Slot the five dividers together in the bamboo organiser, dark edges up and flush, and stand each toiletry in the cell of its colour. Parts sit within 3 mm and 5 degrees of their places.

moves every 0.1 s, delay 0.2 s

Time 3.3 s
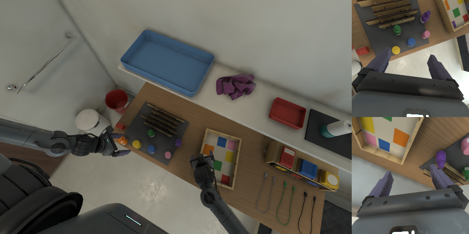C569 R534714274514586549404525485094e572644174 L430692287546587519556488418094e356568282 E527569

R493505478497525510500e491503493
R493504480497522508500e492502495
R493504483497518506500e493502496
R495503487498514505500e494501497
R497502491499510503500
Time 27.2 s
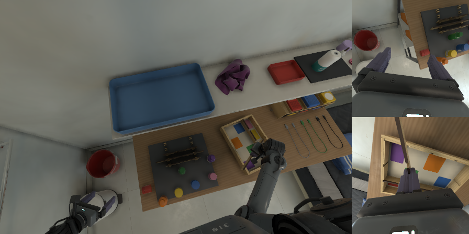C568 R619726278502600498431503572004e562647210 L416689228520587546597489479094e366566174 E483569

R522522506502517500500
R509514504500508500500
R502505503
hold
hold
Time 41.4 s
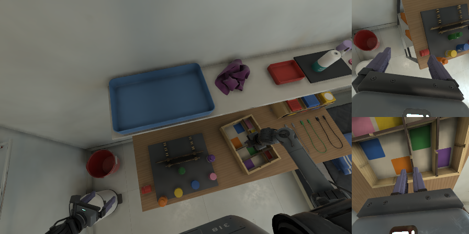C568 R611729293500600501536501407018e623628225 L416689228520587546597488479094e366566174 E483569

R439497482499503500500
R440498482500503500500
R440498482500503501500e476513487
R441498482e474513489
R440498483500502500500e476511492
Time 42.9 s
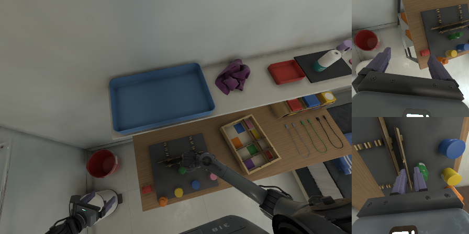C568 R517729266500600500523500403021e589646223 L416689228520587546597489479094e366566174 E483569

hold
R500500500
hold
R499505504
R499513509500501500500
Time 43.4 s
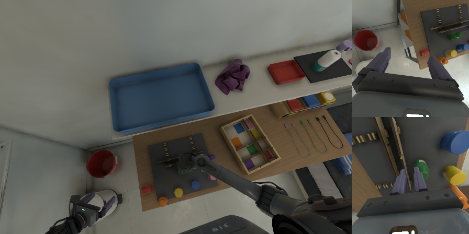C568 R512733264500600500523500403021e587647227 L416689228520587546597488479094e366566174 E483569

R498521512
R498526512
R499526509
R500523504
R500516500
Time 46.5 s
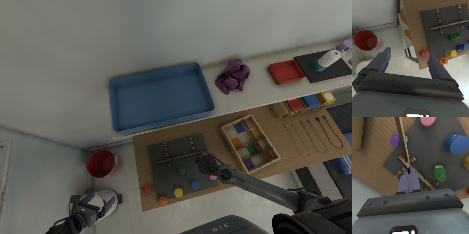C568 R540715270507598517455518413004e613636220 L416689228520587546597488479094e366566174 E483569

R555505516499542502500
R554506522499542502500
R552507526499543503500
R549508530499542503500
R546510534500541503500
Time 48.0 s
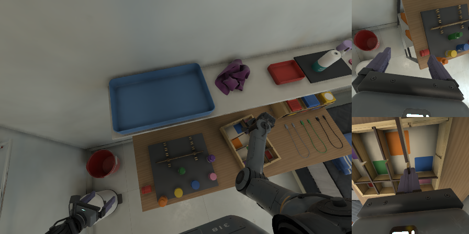C568 R617731316500600500456500590004e571647244 L416689229520586546597488479094e366566174 E483569

hold
hold
R499503501
R500506502
R500507501
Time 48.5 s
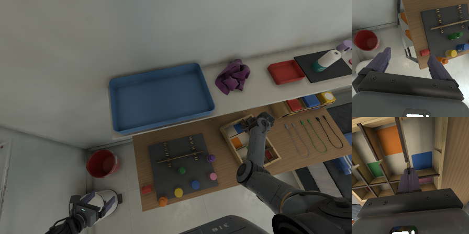C568 R619734318500600500462500593004e572646248 L416689228520587546597488479094e366566174 E483569

R500506501
R500507500
R500507500
R500510500
R500513501
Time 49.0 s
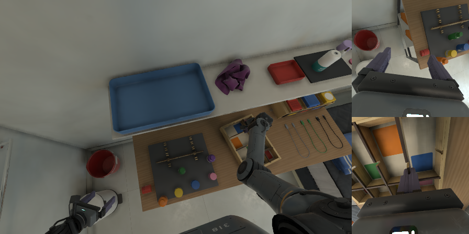C568 R619738318500600500462500592004e573645250 L416689228520587546597488479094e366566174 E483569

R500514501
R499514501
R499513501
R499511501
R499508501
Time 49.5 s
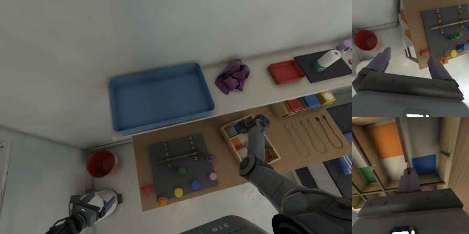C568 R619744318500600500462500592004e575644254 L416689228520587546597488479094e366566174 E483569

R499506501
hold
R499503501
hold
hold
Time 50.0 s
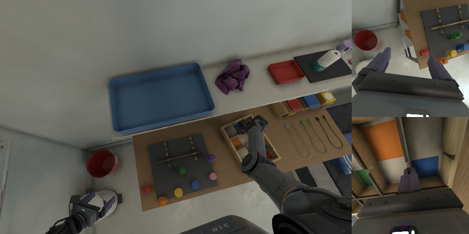C568 R619749318500600500462500592004e577643256 L416689228520587546597488479094e366566174 E483569

R499503501500500500514
hold
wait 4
R501493499
R500480499
R494467495500495500500
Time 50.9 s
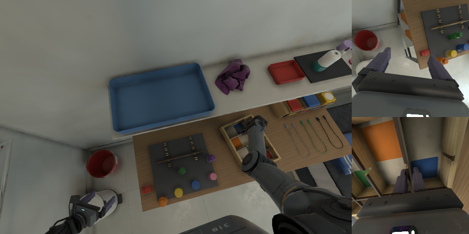C568 R619749318500600500462500592018e577643257 L416689228520587546597488479094e366566174 E483569

R485458488499487499500
R472461478498476499500
R459475469498465499500
R451488463498459498503
R448495461498457498500
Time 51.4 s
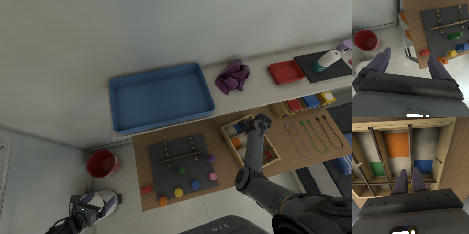C568 R614734315501600500450501586018e569648240 L416689228520587546597488479094e366566174 E483569

R448496462498456498500
R448497465498455497500
R446497469499455497500
R445498473500455498500
R443498477500454498500
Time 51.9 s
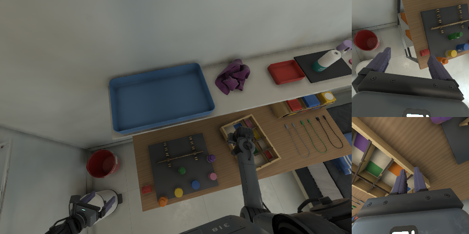C568 R585727294508600499402508517021e570647208 L416689228520587546597488479094e366566174 E483569

R441498480501454498500
R440499485501455498500
R438500489501455498500
R438500492502455499500
R438500494502455500500
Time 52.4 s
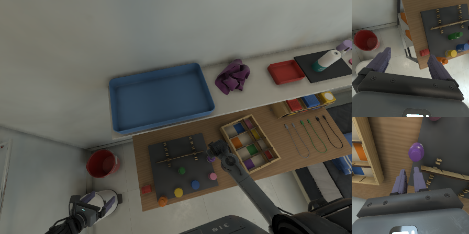C568 R553726282510599508423513438021e593642205 L416689228520587546597488479094e366566174 E483569

R438502496502455500500
R437505498503455500500
R446511498503462500500
R463518498501474500500
R480518498500485500500
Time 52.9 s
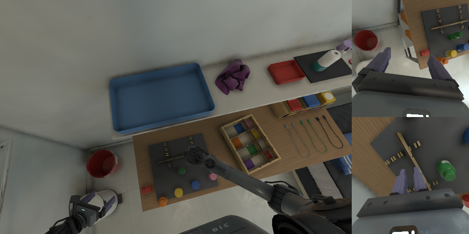C568 R519727280500598518496518402021e595644230 L416689228520587546597489479094e366566174 E483569

R492509499
hold
hold
hold
R502510500494499499500
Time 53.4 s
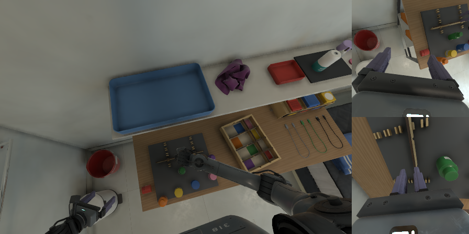C568 R508733279496598519521520404021e589645238 L416689228520587546597488479094e366566174 E483569

R503520499488499497500
R501526497487500497500
R501527497489500497500
R502524499
R501519501
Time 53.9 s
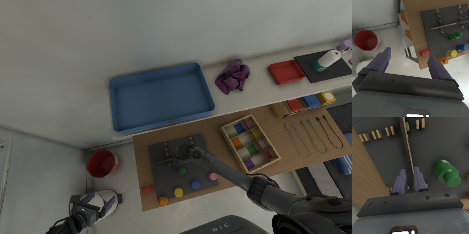C568 R509742279499600504523504403021e580648234 L416689228520587546597489479094e366566174 E483569

R501511500500500500500
hold
hold
R500500501500500500479
hold
hold
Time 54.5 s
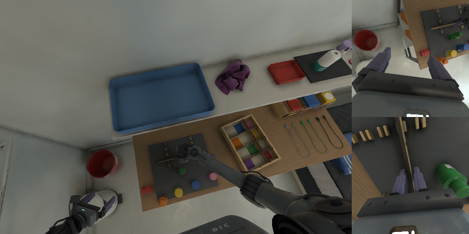C568 R509749279500600500523500403021e575648237 L416689228520587546597488479094e366566174 E483569

hold
hold
hold
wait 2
R500487500
R500472500
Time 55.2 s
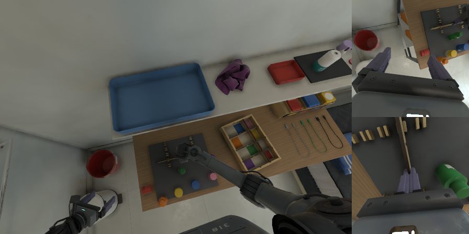C568 R509749279500600500523500403004e574648237 L416689228520587546597488479094e366566174 E483569

R502457500500499500500
R507448501500497500500
R522453504499490500500
R538465508499483500500
R552481511500477499500
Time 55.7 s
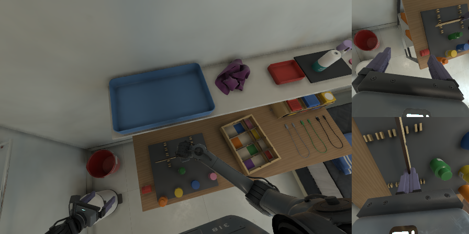C568 R511731279499600501525501403004e579648229 L416689228520587546597488479094e366566174 E483569

R559494512500473499500e516496483
R562499513500472499500
R561501512500472500500
R562502513500472500500
R562503513500473499500
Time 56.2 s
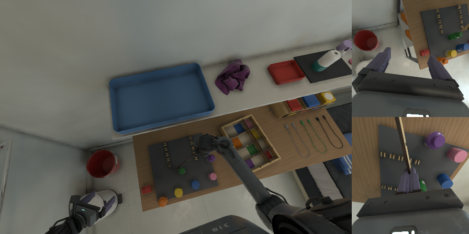C568 R538721284500600500564500423004e586646218 L416689228520587546597488479094e366566174 E483569

R561503513500473499500
R560504513499472500500e545479516
R560505513500472500500e541477514
R560506512500473500500e539475513
R560507512500473500500e535474514
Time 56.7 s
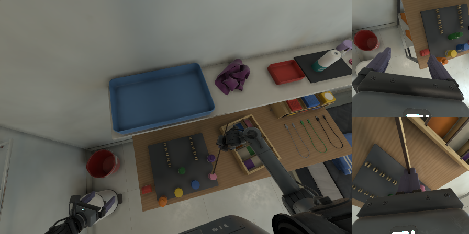C568 R572723291500600500594500467004e608638225 L416689228520587546597488479094e366566174 E483569

R560508513500473500500e530474515
R558511513500473500500e524477516
R555513512500474500500e517482517
R541517509500481500500
R526520505501488500500
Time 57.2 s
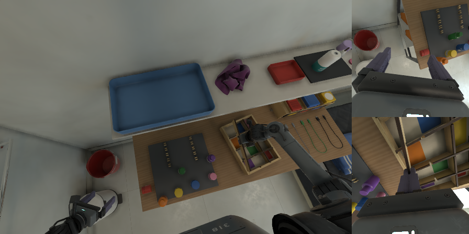C568 R605728298500600500598500518004e626625234 L416689228520587546597488479094e366566174 E483569

R510514502
R503504500500498499500
hold
hold
R499500500
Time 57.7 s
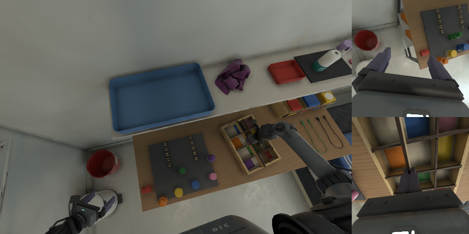C568 R618735300500600500592500538004e628622239 L416689228520587546597488479094e366565174 E483569

hold
R500501500
R499503499500501500500
R499505498
R499506499
R500507500
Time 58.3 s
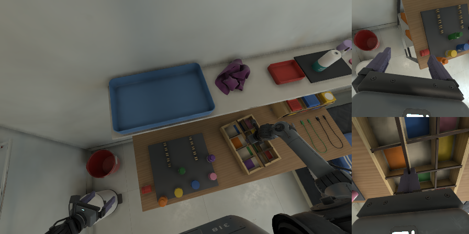C568 R618735300500600500593500538004e627623239 L416689228520587546597488479094e366565174 E483569

R500507500
R500509500
R500512501
R500514500
R500514500
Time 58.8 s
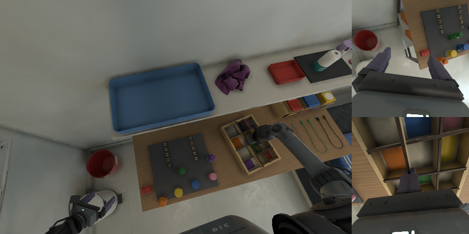C568 R618740300500600500593500538004e625625240 L416689228520587546597488479094e366565174 E483569

R500514500
R499513500
R500510500
R500507500
R500505500
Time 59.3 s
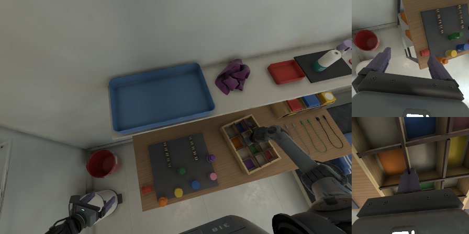C568 R618748300500600500593500538004e621628243 L416689228520587546597488479094e366565174 E483569

R500503499
hold
hold
R500503499500500500514
hold
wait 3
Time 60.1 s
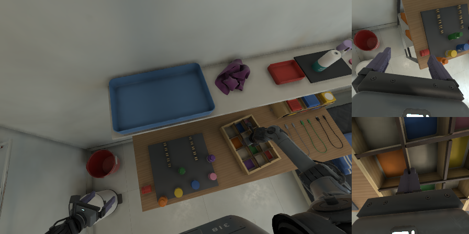C568 R618748300500600500592500538004e620628244 L416689228520587546597488479094e366565174 E483569

hold
R500493500
R500483499
R496473497503501501500e518489478
R487464493509501504500e526482462
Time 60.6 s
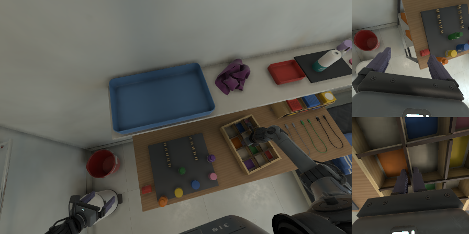C568 R618747300500600500593500538018e620628243 L416689228520587546597488479094e366565174 E483569

R478460487514500506500e530474451
R471460483518499507500e527471446
R466461483520500509500e519471445
R466461483520500509500e511473447
R472465486517500508540e504479454
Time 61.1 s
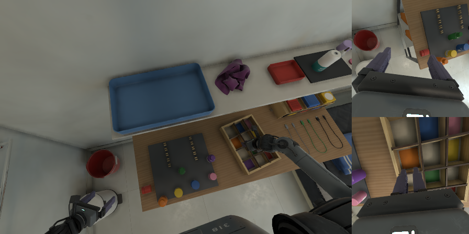C568 R607727294491597523593499538018e633617222 L416689228520587546597488479094e366565174 E483569

R480474489513500506540
R488484494509500503540
R495493498504500502540
R499498500501500501540
R500500501501500500536
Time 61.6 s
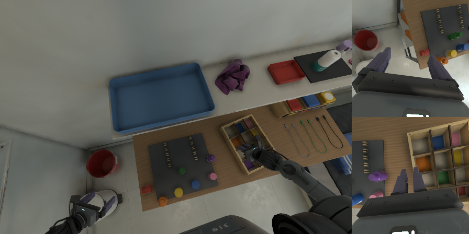C568 R595713288482587546593500538023e636607201 L416689228520587546597488479094e366566174 E483569

hold
hold
hold
hold
hold
R499500499
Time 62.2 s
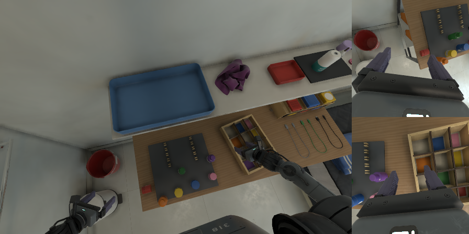C568 R595713288481587546593500538066e635607201 L416689228520587546597488479094e366566174 E483569

R496501499500499500500
R489503498499498501500
R481505496499497501500
R474507494499496501500e498508506
R467509492499494502500e497509508
R460508491499492502500e495511509
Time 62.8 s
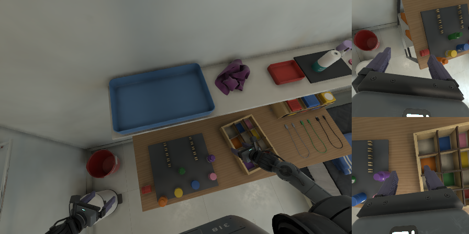C568 R589715287479587545591501541066e635609201 L416689228520587546597488479094e366566174 E483569

R454508487499491502500e494513510
R449508484499490502500e493514512
R446507482500489502500e492514513
R443505479500488503500e492515515
R443503475499487503500e492515516
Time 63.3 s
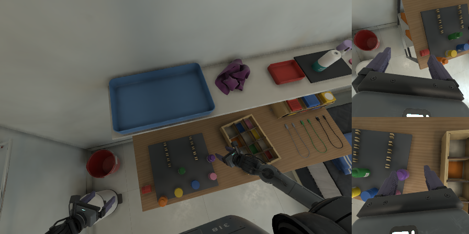C568 R564719280469587539583505555066e632615207 L416689228520587546597488479094e366566174 E483569

R444500472499485502500e491514518
R445499469500484501500e490514519
R449498467501484501500e490513520
R454497465501484501500e491512520
R459496463501483501500e491510520
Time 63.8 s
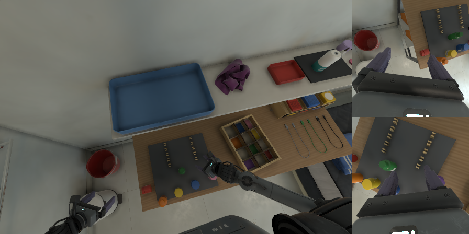C568 R536720267458586530567508574066e627624216 L416689228520587546597489479094e366566174 E483569

R464495462501483500500e491509520
R471495463501484500500e491507520
R478496464501485499500e492506520
R484496465501485499500e493505519
R489497468502486499500e494504518
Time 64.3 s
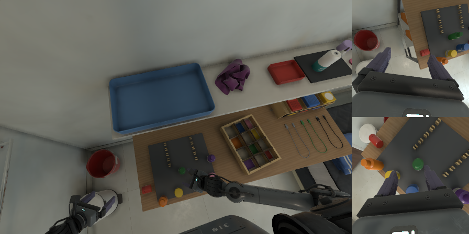C568 R513718245449585516538506592066e622629227 L416689228520587546597489479094e366566174 E483569

R494498472502487498500e494503516
R497499475501488498500e495502514
R498499478501490499500e496501512
R500499482501492499500e497501511
R501499487501494499500e497501508
